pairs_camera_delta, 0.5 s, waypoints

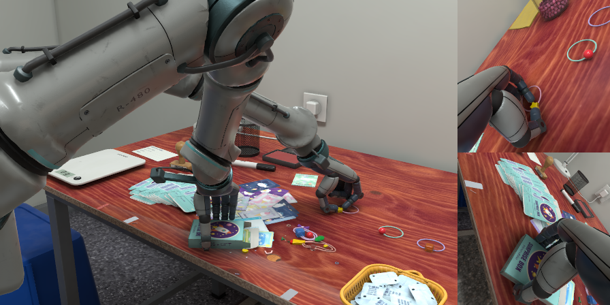R -38 147 894, 0 95 32, 4 -32 95, 71, tips 16 2 123, 21 89 122, 4 89 123, -13 88 119, -27 84 106. L 234 126 1007, 1 95 31, -93 13 -35, 0, tips 18 -34 104, 19 -60 104, 7 -32 75, -9 -29 68, -17 -31 59. Camera 1139, -1 -95 -32

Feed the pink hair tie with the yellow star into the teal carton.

R: position x=+0 y=+0 z=+0 grip=-15 thumb thumb_x=-1 thumb_y=+6 thumb_z=+0 index index_x=+0 index_y=-6 index_z=+0 middle middle_x=+0 middle_y=-1 middle_z=+0 ring ring_x=+0 ring_y=-2 ring_z=+0 little little_x=+0 little_y=+0 little_z=+0 | L: position x=+0 y=-1 z=+0 thumb thumb_x=+0 thumb_y=-2 thumb_z=-2 index index_x=+1 index_y=+4 index_z=-2 middle middle_x=+0 middle_y=+0 middle_z=-2 ring ring_x=+0 ring_y=+0 ring_z=-3 little little_x=+1 little_y=+0 little_z=+1
